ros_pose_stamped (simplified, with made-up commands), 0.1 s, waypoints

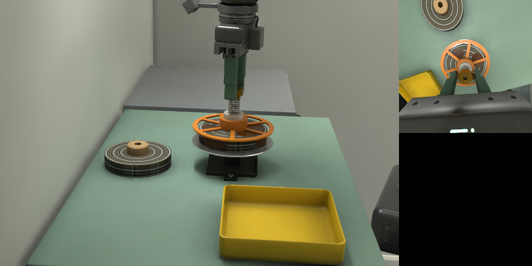R 422 208 150, 0 0 -100, 11 -99 0, 39. Camera 45 1160 441, 40 -85 -34, -90 -43 2
pose: {position: {x: 0.4220, y: 0.2078, z: 0.1499}, orientation: {x: -0.999, y: -0.053, z: 0.000, w: 0.000}}
gripper: {position: 0.0392}

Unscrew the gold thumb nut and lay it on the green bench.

pose: {position: {x: 0.4214, y: 0.2081, z: 0.1496}, orientation: {x: -0.997, y: 0.080, z: 0.000, w: 0.000}}
